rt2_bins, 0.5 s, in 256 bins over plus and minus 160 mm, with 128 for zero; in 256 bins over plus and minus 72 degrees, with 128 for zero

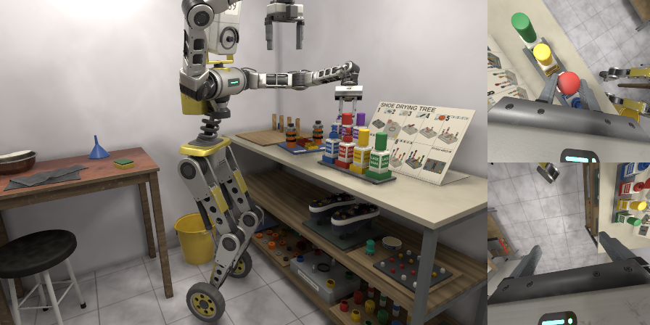R 406 -226 1290, 0 0 -100, 57 82 0, 110. L 580 106 1022, 3 -53 -85, -100 -7 1, 40. Base. Camera 704 -1265 1231, -39 87 -30, 92 39 -4

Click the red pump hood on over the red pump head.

0 128 128 128 128 128 128 0 133 125 123 128 128 129 255 128 128 128
